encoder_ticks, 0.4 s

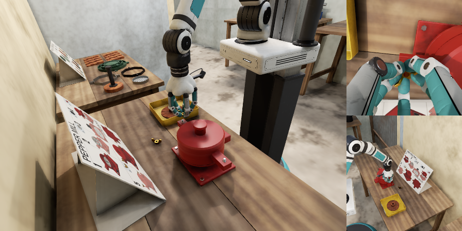R joints -28 29 113 0 39 -25, 492 227 131, -1 -1 -100, 60 80 -1, 14, tips 0 -10 145, 12 -4 147, 11 15 146, -10 13 146, -11 -4 147. Torso joints 718. Camera 675 816 517, -20 -82 -54, -95 30 -10
1733,2376,3328,2046,2492,1763,14,0,-10,145,12,-4,147,11,15,146,-10,13,146,-11,-4,147,718

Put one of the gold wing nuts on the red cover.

1733,2385,3321,2050,2485,1788,0,0,0,139,-7,2,135,-1,0,136,1,-1,136,7,1,136,718
